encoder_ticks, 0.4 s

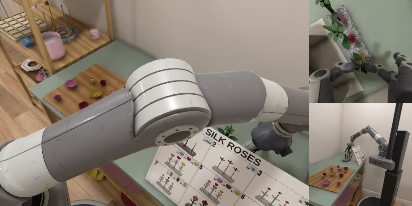R joints 19 52 14 66 -23 76 -25, 742 -81 122, 0 18 -98, 100 -9 -2, 23, tips 0 -25 158, 30 100 174, 0 21 160, -30 100 174. Torso joints 767. Camera 268 -271 764, 31 60 -74, 91 -42 3
2262,2645,2213,2798,1790,2912,1763,23,0,-25,158,30,100,174,0,21,160,-30,100,174,767

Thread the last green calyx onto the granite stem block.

2262,2642,2212,2798,1789,2915,1762,28,0,-28,158,30,101,173,0,24,160,-30,100,174,767
